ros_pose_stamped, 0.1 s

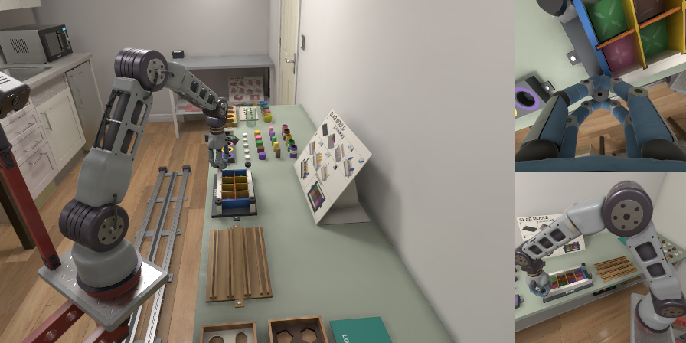R 888 46 64, 0 0 -100, -97 -26 0, 0, tips 19 -4 145, 18 4 145, -18 4 145, -18 -3 145. Base. Camera -8 -715 708, 73 47 -50, 54 -84 -1
pose: {position: {x: 0.8880, y: 0.0463, z: 0.0638}, orientation: {x: -0.792, y: 0.610, z: 0.000, w: 0.002}}
gripper: {position: 0.0000}
thumb: {thumb_x: 0.0192, thumb_y: -0.0041, thumb_z: 0.1454}
index: {index_x: 0.0184, index_y: 0.0036, index_z: 0.1452}
middle: {middle_x: -0.0184, middle_y: 0.0040, middle_z: 0.1450}
ring: {ring_x: -0.0184, ring_y: -0.0030, ring_z: 0.1450}
base: {forward: 0.0000, left: 0.0000, turn_left: 0.000}

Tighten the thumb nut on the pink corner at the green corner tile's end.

pose: {position: {x: 0.8881, y: 0.0463, z: 0.0655}, orientation: {x: -0.795, y: 0.607, z: -0.001, w: 0.002}}
thumb: {thumb_x: 0.0186, thumb_y: 0.0132, thumb_z: 0.1350}
index: {index_x: 0.0184, index_y: -0.0219, index_z: 0.1288}
middle: {middle_x: -0.0184, middle_y: -0.0218, middle_z: 0.1286}
ring: {ring_x: -0.0184, ring_y: 0.0218, ring_z: 0.1289}
